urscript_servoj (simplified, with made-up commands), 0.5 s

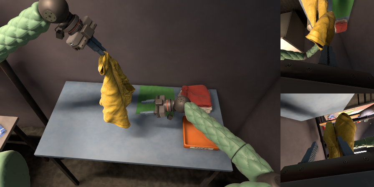R joints 62 74 -76 112 156 -51 90, 657 -279 223, 0 97 -26, -100 0 0, 60. L joints 97 23 -58 107 104 -85 -23, 628 -123 620, 7 -57 -82, 91 -29 28, 3. Torso joints 680. Base. Camera 44 -324 1097, 63 6 -77, 8 -100 -1
right: servoj([1.0768, 1.2868, -1.3193, 1.9538, 2.7176, -0.8837, 1.5714])
right: rq_move(117)
left: servoj([1.6994, 0.4070, -1.0184, 1.8731, 1.8102, -1.4834, -0.3934])
left: rq_move(248)
set_torso([0.680])
set_base([0.000, 0.000, 0.0000])

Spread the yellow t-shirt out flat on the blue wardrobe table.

right: servoj([1.1028, 1.2717, -1.3661, 1.9877, 2.6625, -0.8308, 1.6065])
left: servoj([1.6671, 0.3904, -0.9848, 1.8362, 1.8752, -1.5064, -0.5507])
left: rq_move(241)
set_torso([0.678])
set_base([0.000, 0.000, -0.0003])
